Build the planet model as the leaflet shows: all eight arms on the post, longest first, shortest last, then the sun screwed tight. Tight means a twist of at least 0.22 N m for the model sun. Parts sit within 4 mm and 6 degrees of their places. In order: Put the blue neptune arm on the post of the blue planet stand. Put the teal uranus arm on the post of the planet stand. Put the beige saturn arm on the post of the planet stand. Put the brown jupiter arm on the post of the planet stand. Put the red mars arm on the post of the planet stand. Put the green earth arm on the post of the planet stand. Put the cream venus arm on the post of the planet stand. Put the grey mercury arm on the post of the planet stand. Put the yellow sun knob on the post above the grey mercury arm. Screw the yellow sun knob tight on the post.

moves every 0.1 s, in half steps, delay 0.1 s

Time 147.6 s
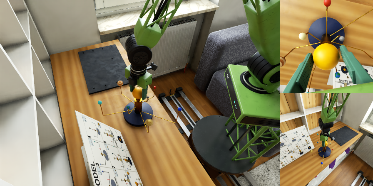C548 R501662386500600500580500440061e559499396

R500500500500420500500
R500500500500422500500
R500500500500422500500
R500500500500420500500
R500500500500420500500
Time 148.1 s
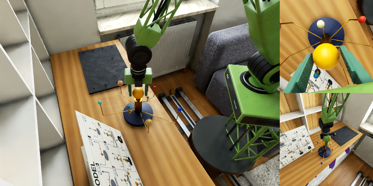C548 R501662386500600500599500512061e559499396

R500500500500422500500
R500500500500422500500
R500500500500420500500
R500500500500420500500
R500500500498420501500
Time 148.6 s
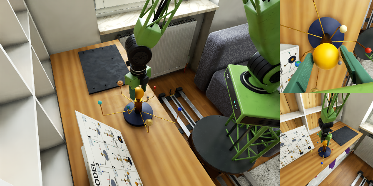C548 R501662386500600500564500577061e559499396

R500500500498422501500
R500500500500422500500
R500500500500432500500
R500500500500464500500
hold
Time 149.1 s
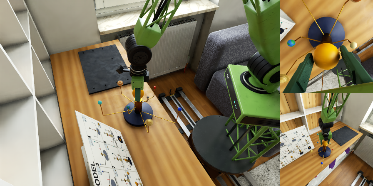C548 R501662385500600500505500600061e559499396

R500500500
R500500500500500500500
hold
R500500500500500500460
R500500500500500500460
R500500500500500500460
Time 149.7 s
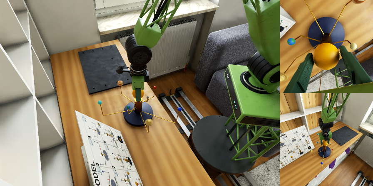C548 R501662386500600500501500600059e559499396

R498500501500500500490
R498500501500514500490
R500500500500544500490
R500500500500568500500
R498500501500578500500
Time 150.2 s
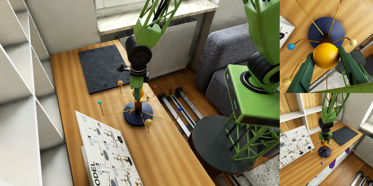C548 R501662385500600500522500597052e559499396

R499500503500580500500
R499500503500580500500
R500500500500580500500
R500500500500580500500
R499500503500580500500
